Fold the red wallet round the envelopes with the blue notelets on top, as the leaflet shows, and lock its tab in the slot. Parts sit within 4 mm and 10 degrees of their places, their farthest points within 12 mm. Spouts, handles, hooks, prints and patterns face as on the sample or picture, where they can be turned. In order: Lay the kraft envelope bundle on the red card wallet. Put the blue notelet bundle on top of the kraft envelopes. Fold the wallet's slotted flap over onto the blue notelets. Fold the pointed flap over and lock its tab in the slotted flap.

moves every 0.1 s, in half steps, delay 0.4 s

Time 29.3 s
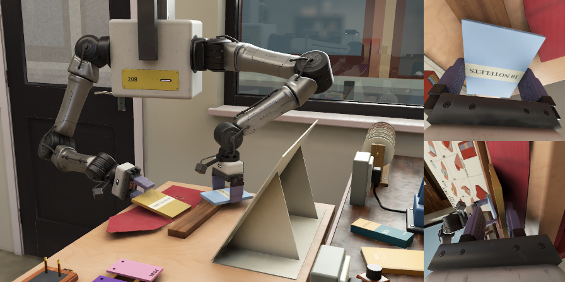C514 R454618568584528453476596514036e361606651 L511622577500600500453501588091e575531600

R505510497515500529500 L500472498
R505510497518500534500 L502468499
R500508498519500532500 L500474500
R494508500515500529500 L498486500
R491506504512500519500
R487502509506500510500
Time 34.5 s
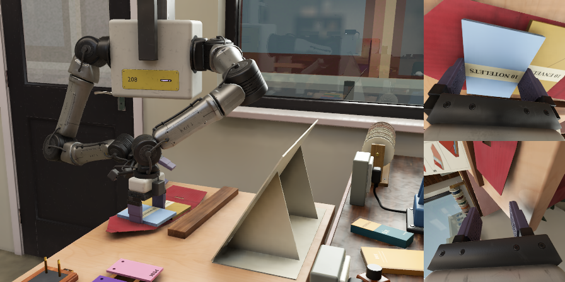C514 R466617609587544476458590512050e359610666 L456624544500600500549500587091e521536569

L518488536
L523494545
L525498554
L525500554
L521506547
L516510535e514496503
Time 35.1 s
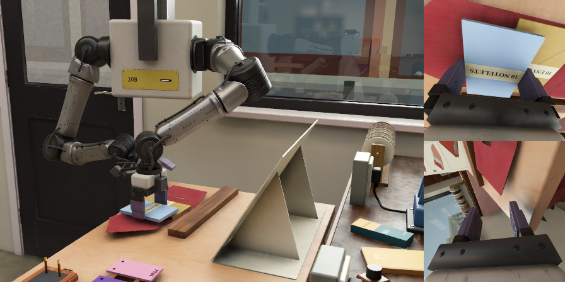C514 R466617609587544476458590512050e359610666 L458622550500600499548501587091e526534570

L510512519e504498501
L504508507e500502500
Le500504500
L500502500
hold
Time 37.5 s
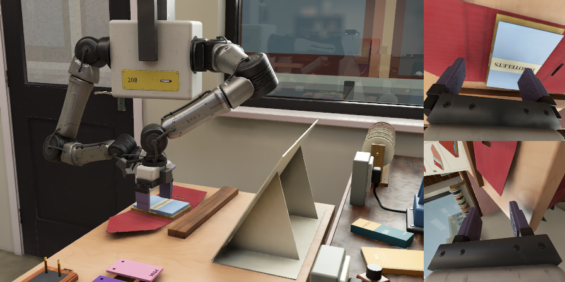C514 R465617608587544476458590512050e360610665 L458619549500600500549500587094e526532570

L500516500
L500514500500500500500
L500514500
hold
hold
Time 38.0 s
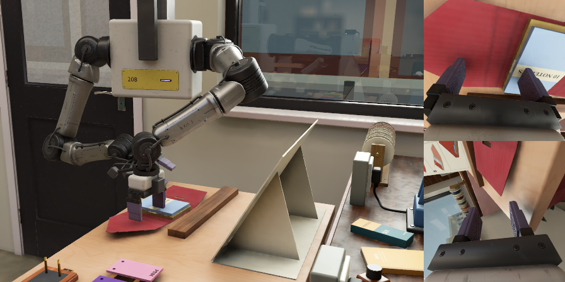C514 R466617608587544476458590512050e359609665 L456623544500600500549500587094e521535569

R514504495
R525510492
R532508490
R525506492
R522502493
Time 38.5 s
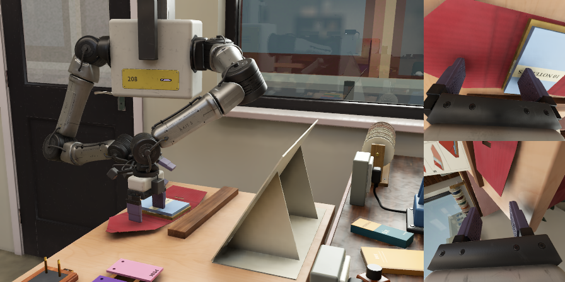C514 R466617608587544476458590512050e360610665 L456623544501600502549498587094e521535569

R518498492
R508478485
R496460476
R486446465502500499500
R484442459505502497497
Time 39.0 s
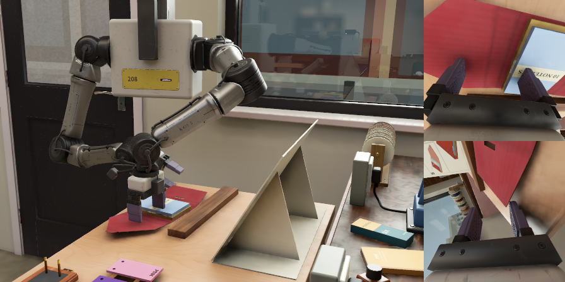C514 R473619605587544476458590512050e367611663 L456623544501600502549498587094e521535569

R480454456516508496497
R479470453527512492500
R477486453532516490500
R474498450534518490500
R474508458535518491500
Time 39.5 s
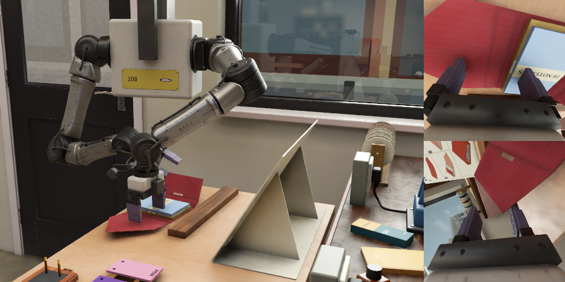C514 R470607597587544477459590518047e367609655 L456623543501600502549498587094e521535569

R477514467531516491500
R486516482520510495500
R493516494511506497500
R500514502514508495500
R503516505524512496500
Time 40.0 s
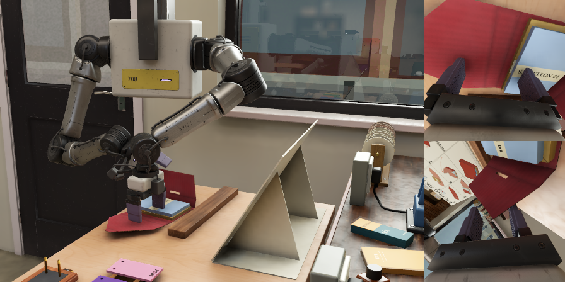C514 R464606585587544477472582549047e368608652 L456623543501600501549498587094e521535569

R503522503530514495500
R500524498531514493500
R499526496531514493500
R498522493528512497500
R499516498517508498500
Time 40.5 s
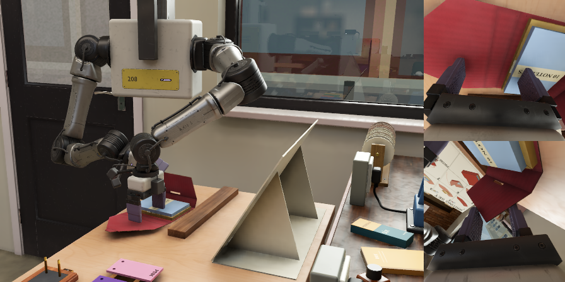C514 R464609584587543476481574564048e371610655 L456623543501600501549498587094e521535569

hold
hold
hold
R507476506486492505500
R511452505473486510500
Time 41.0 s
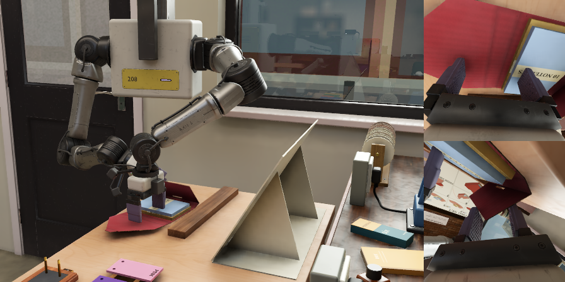C514 R463613583587543476491562578047e374611657 L456623543501600501549498587094e521535569

R499448487466484510500
R481466468466484510500
R471496460466482510500
R474518464466482510500
R479534478469484509500
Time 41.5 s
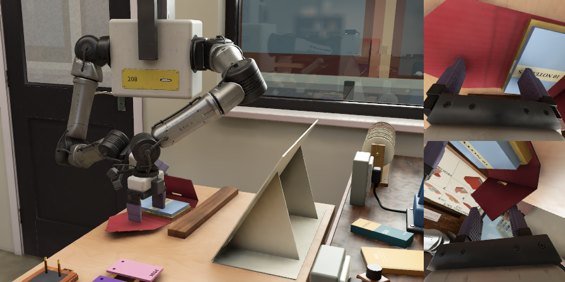C514 R464605582587544476482572566047e373609652 L456623543501600501549498587094e521535569

R485540488471486507500
R493536496480490505500
R496528501486494505500
R499522504e492500500
R499518504496498501500
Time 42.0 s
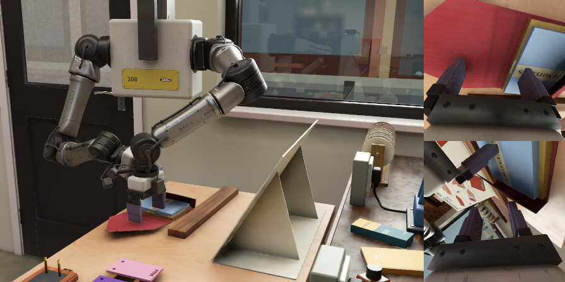C514 R458610574587543476468586539047e366605646 L456623543501600501549498587094e521535569

hold
hold
hold
R500508500
R499508498
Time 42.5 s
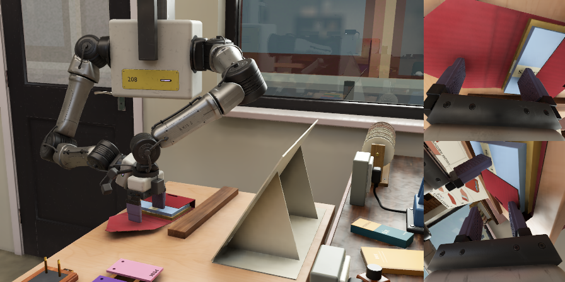C514 R458614574587543476465588531047e364605646 L456623543501600501549498587094e521535569

R497508497
R497508495501500502503 L503508503
R499508498501500502503 L510492502
R498508500502500500503 L521476499495498503473
R500508502502500500503 L541466502488494507500
L562470510483488510460
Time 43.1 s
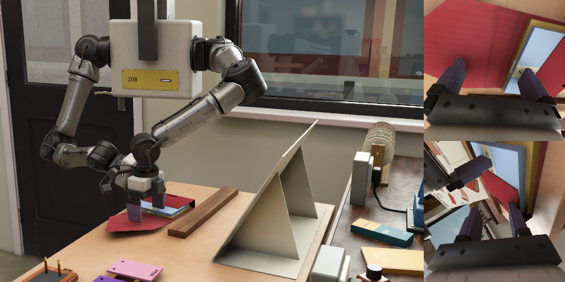C514 R458614573587543476465588531046e364605645 L456623543501600501549499587094e521535569

L575482523481486512460
L575488532480484513460e594480535
L566496548480484513466e589490539
L554500561480484513500e584508544
L547508574480486513500
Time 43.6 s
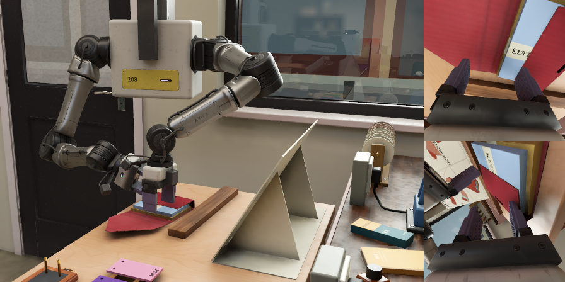C514 R457614573587543476465588531049e364605645 L468616545495599490542511590070e537530573

L541510573481486512500
L529516555485490509500
L517522531490492506500
L506526510
L498524500
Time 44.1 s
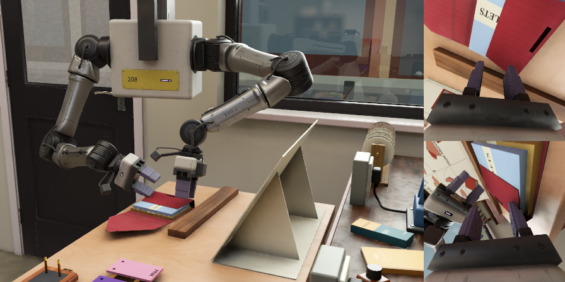C514 R457614573587543476465588531049e364605645 L482617561486595471527532591036e559532585

L495520495
L495514495
L499512498
R497506503502502500496 L500512500
R481488512
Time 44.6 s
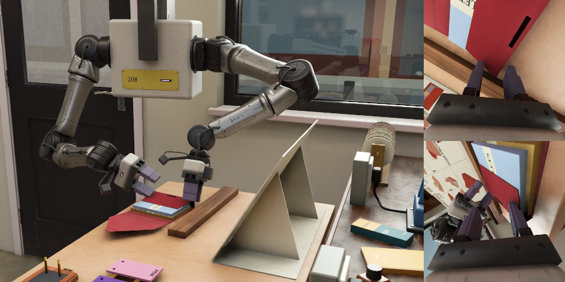C514 R457614573587543476465588531049e364605645 L484622564485593466523537590036e561538587

R461472515502500500494
R446470494
R448480460502500500493
R449496427 L500510502
R447506408500500500500
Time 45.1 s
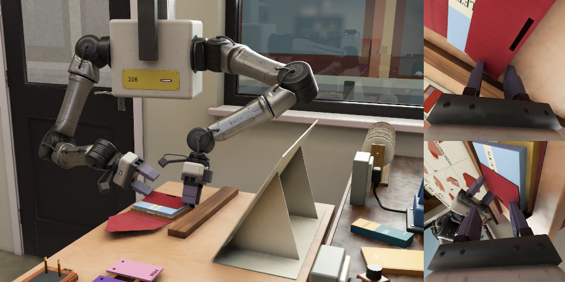C514 R454611574587543476465588532047e360604646 L484623564484592465523538590037e561538587

R445512401
R445512401500500500495
R450512407498504501500
R454512412495508503500
R464514423495512505500
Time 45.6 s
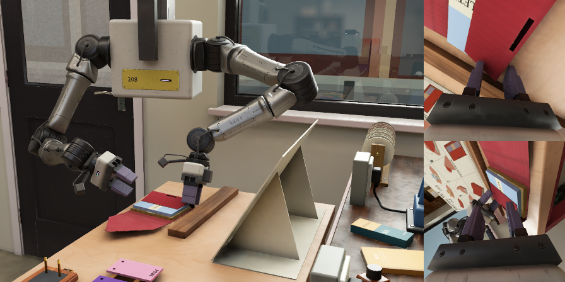C514 R440610556587544476465588532040e357598636 L484623564484592465523538590037e561538587

R470514432493518504500
R478514443488524505500
R484514450485530509500
R491514456485534511500
R492516461485536511500
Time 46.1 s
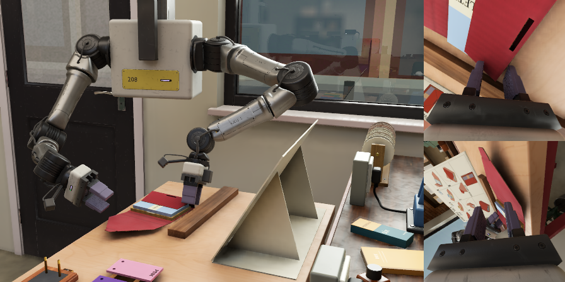C514 R429613534584544468465588531035e362592625 L484623564484592465523538590037e561538587

R491514463483536510500
R492510465483534508500
R497506479488522505500
R498504493
hold
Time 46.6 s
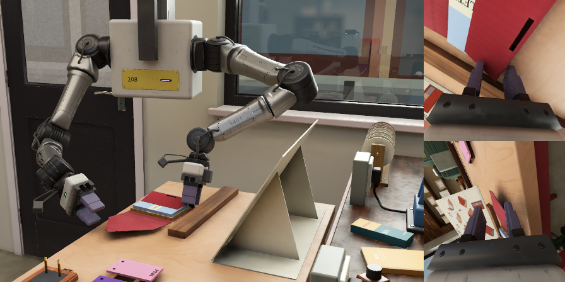C514 R426617521566544440467590529035e366594626 L484623564484592465523538590037e561538587

hold
hold
hold
R500502502
R499502504
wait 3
R516506487
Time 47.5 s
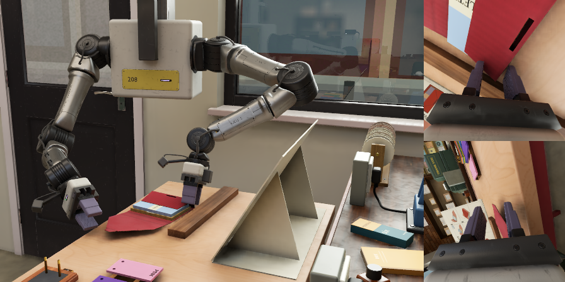C514 R426618518559542431467590528035e369595626 L484623564484592465523538590037e561538587

R529512474
R537512470500502500500
R531512475
R528508478
R523502481498498500497
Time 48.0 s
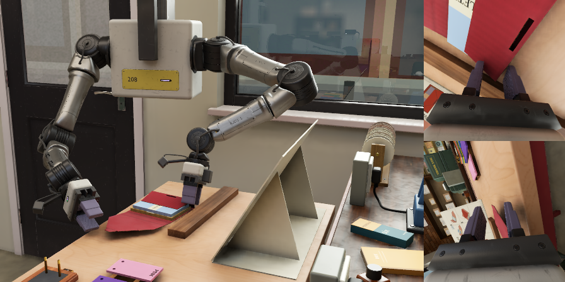C514 R429619516559542431468590528035e372594624 L484623564484592465523538590037e561538587

R518478494487488501500
R513458507474478504500
R511448515466474504500
R508450517464474503500
R507454520462474505496
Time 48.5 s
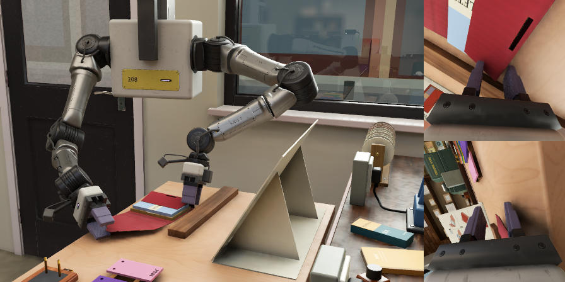C514 R436619510561540431467591524035e379590618 L484623564484592465523538590037e561539587

R507460522461476507500
R508464525459476506496
R508466525459478506500
R508470525457480507495
R508472525457482507500
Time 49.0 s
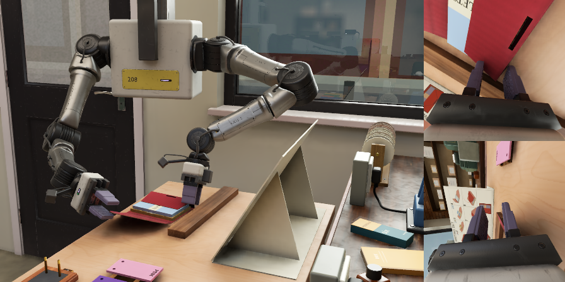C514 R438606515575521437462591485028e376592621 L484623564484592465523538590037e561538587

R508476525457482507495
R507478522459484508500
R505486514474490506496
R500494506
R500500502498500500497
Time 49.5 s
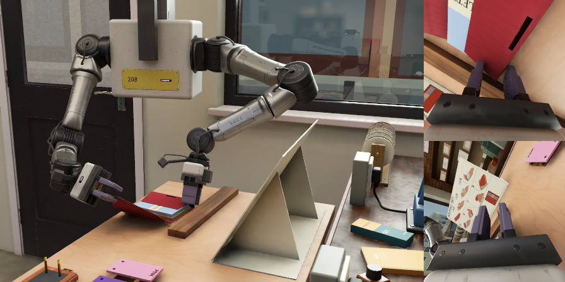C514 R440598521585504447463575446014e379595624 L484623564484592465523538590037e561538587

R500502502500500500500
R500502502500500500497
R501500504497500503500
R508490517483500510500e489506510
R517480531466500520500
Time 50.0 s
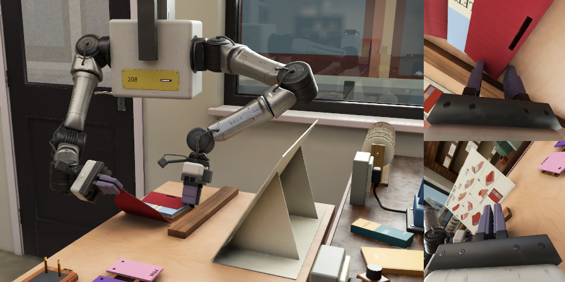C514 R441596522587500450464567436004e380596625 L484623564484592465523538590037e561538587

R521478540456500526500
R524480543456500528500
R526486544456500528500
R525490546456500528500
R525494546456500528500
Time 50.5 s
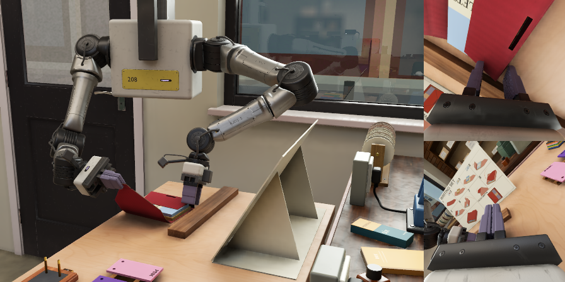C514 R444592527587499450456547424000e378598628 L484623564484592465523538590037e561538587

R525498546456500528500
R527502548456500528500
R526506550456500528500
R527508548456500528500
R527512548456500528500
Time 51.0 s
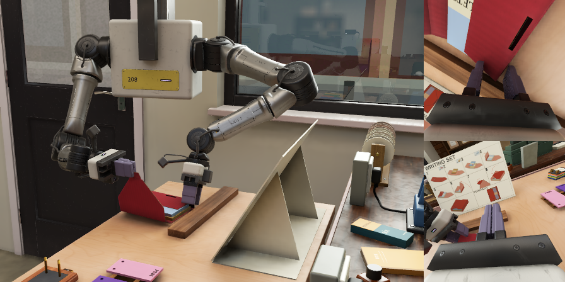C514 R450589538587500450450502413000e376602635 L484623563484592465523538590037e561538587

R527516548456500528500
R525522546456500526500
R523526545456500526500
R526530544456502528500
R526532544454502527500
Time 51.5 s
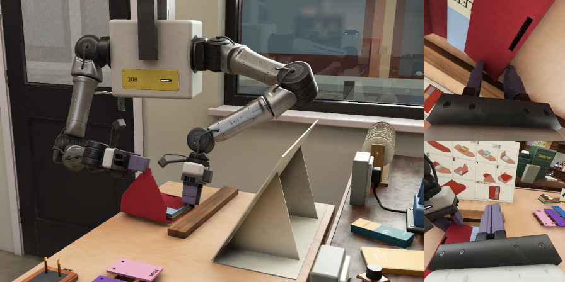C514 R457591551587500451455456422000e375606643 L484623563484592465523538590037e561538587

R520526536456500526500
R500506502463500522500
R479486462471502517500
R464480437473502516500
R463488435473502516500
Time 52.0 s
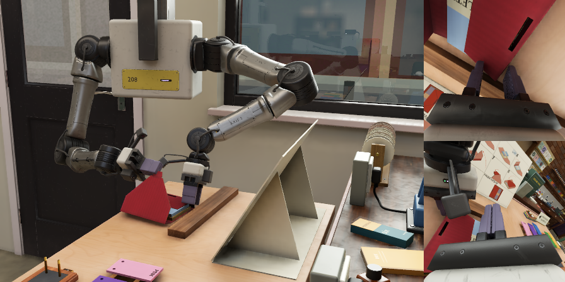C514 R463597562587500451471420448000e374609649 L484623563484592465523538590037e561538587

R463500437473502516500
R464510437473504516500
R464520437468504519500
R467524442468504519534
R480518464481504512500
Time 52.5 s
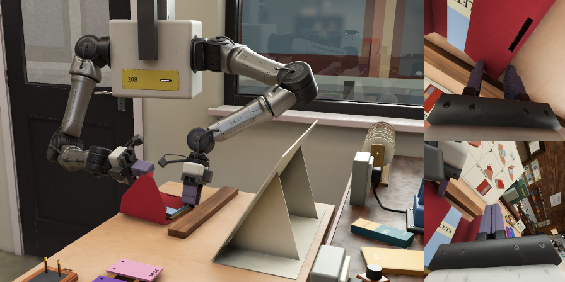C514 R456594549588500452484406471000e371604639 L484623564484592465523538590037e561538587

hold
hold
hold
R500502500500504500500
R500502502
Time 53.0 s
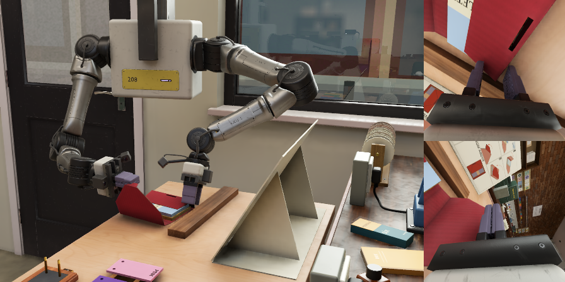C514 R449598538588500452495401490000e375602634 L484623564484592465523538590037e561538587

hold
R497500503504500501505
R478500513522502504500
R457496524542504507505
R445496531552506507500
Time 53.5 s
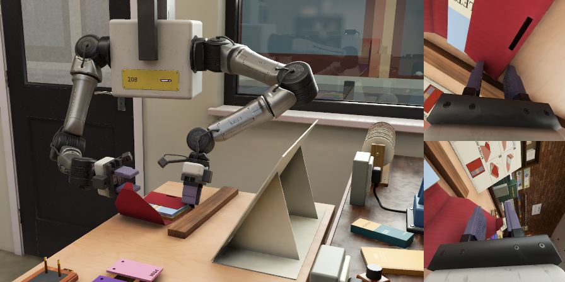C514 R450598537587500450494401490034e376602635 L484623564484592465523538590037e561538587

R449496530550506507500
R468500521534504505500
hold
hold
hold
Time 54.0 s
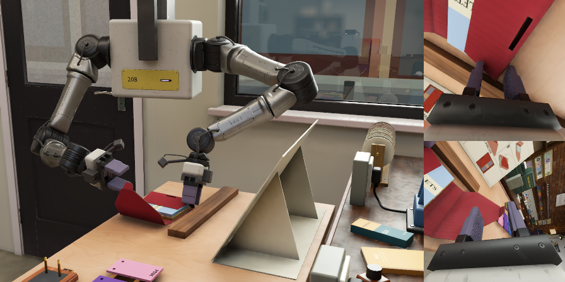C514 R440597543584521451498409459044e357596634 L484623564484592465523538590037e561538587

hold
hold
R489506479528510503500
R480512456558522509500
R474514442569530512500
R475516446571532512500
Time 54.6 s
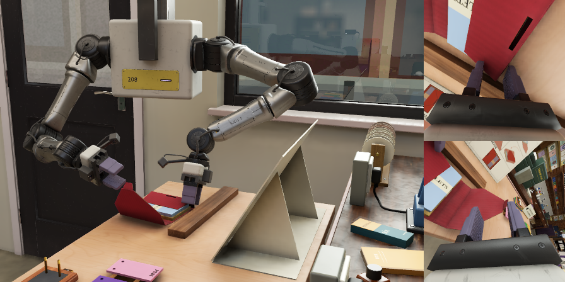C514 R438597543584524451499411453044e355595634 L484623564484592465523538590037e561539587

R476516448571532512500
R482514448569534512500
R499514448565536513500
R521512450560540515500
R543510453553542518500
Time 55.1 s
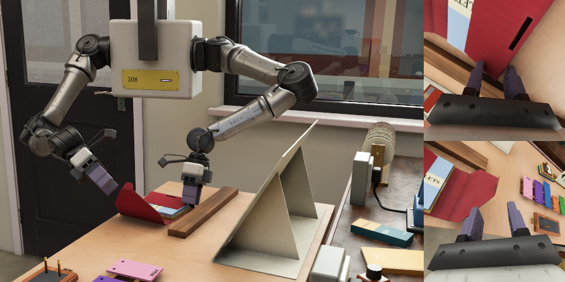C514 R433601530569559457489451414044e359585619 L484623564484592465523538590037e561539587

R555508463547540516512
R556506498536530511500
R553504536526518505531
R547506566521508497500
R546510580523502491526
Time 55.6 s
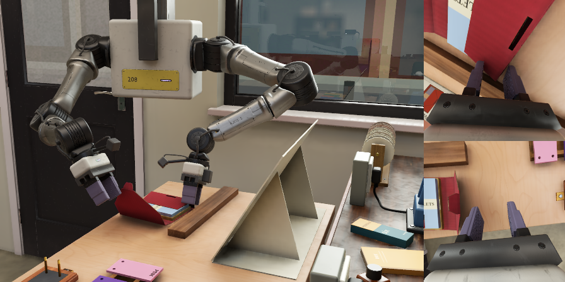C514 R439604517547585475460495409044e380569602 L484623564484592465523538590037e561539587

R543520581524500488500
R542532579525498484500
R537544572527498484500
R534554562527500484500
R525556548524500488500
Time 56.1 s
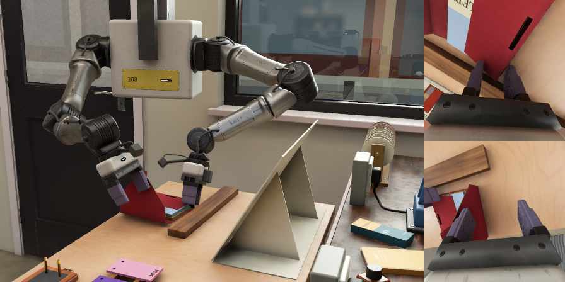C514 R452606532548587490452516414083e384574604 L484623563484592465523538590037e561538587

R518550536519500488500
R512528524509500496500
R508510518497500503500
R507498514488500507500
R505498514483500508500
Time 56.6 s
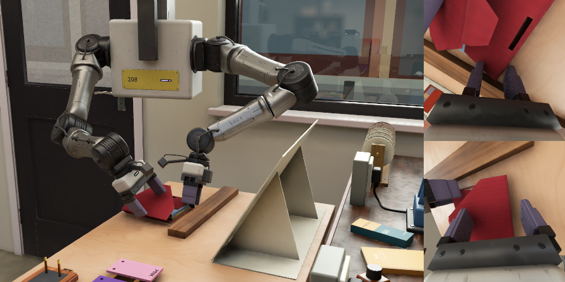C514 R460618546558581509456540420083e388583611 L484623564484592465523538590037e561539587

hold
hold
hold
R501502504495500503500
R502502509490500506500
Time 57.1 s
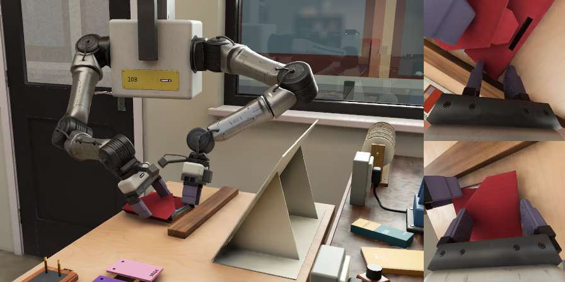C514 R462619550555584502454532417084e387586613 L484623564484592465523538590037e561538587

R502500509488500507500
R502500509490500506500
R502500509493500504500
R504500509493500504500
R504500509493500504500
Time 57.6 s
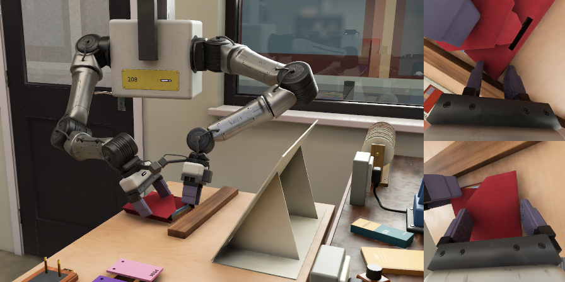C514 R462619550552585497453525415084e385587614 L484623564484592465523538590037e561539587

R504500509493500502500
R504502509495498503500
R504502509495498503500
R504502509495500503500
R503500511495500503500
